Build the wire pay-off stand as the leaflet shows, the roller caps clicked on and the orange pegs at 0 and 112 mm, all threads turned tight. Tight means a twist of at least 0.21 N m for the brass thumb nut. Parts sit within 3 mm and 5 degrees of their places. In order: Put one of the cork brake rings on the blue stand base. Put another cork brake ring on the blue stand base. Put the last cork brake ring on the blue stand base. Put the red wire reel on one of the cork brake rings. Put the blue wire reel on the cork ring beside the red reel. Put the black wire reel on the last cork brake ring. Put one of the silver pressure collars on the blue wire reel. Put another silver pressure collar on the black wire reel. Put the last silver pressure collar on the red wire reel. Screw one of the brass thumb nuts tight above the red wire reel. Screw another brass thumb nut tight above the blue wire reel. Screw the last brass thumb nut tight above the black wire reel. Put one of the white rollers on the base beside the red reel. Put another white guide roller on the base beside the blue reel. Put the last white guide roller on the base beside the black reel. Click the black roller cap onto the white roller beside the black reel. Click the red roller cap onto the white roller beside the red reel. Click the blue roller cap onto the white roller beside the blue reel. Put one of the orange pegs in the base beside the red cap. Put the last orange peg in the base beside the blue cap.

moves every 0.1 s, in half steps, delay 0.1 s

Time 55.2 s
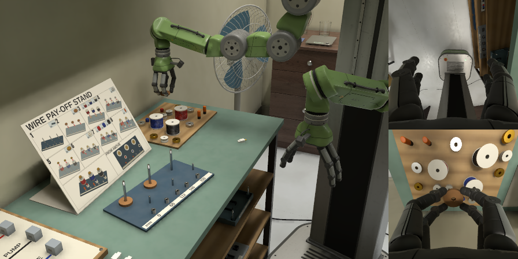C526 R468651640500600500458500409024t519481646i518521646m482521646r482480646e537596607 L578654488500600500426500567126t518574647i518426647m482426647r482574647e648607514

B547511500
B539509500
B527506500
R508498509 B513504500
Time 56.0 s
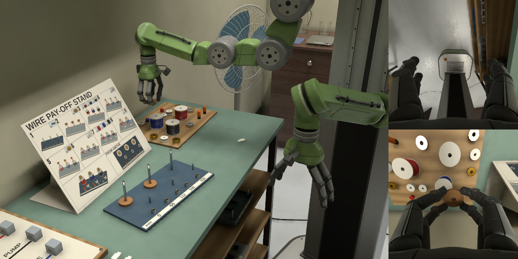C526 R459651625500600499458499409024t519481646i518521646m482521646r482480646e528596591 L569654473500600500426500567126t518574647i518426647m482426647r482574647e640607498

hold
Rt500502500i500495499
hold
hold
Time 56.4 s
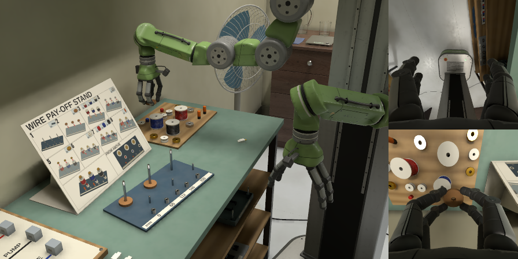C526 R458651623500600500458500409024t519480646i518521646m482521646r482480646e528596591 L569654472500600500426500567126t518574647i518426647m482426647r482574647e640607498

hold
R508498482
R514500458500502500500
R521500431500506500500
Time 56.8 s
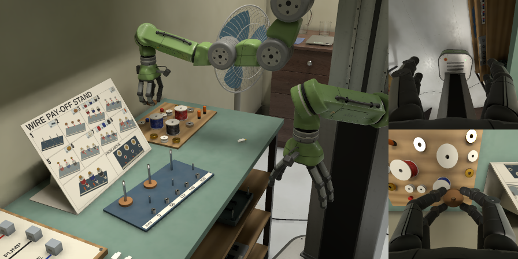C526 R459651621500600500457500409024t519480647i518520646m482521646r482480646e529597590 L569654472500600500426500567126t518574647i518426647m482426647r482574647e640607498

R527502412500506500500
R531502403500506500500
R532502399500508500500
R532502399498508499500
